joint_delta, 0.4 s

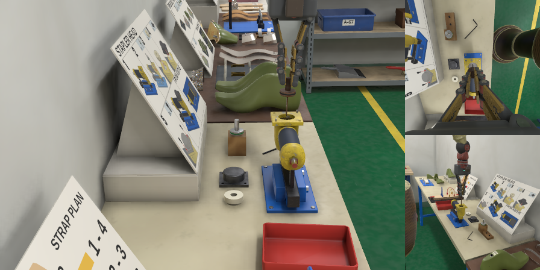R joints -11 9 40 103 0 26 -80, 494 92 1034, 2 0 -100, -100 -3 -2, 9. Torso joints 395. Base. Camera 583 1171 1355, 8 -92 -39, -100 -7 -3

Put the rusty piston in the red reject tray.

R334492502475256550707491 B500500500
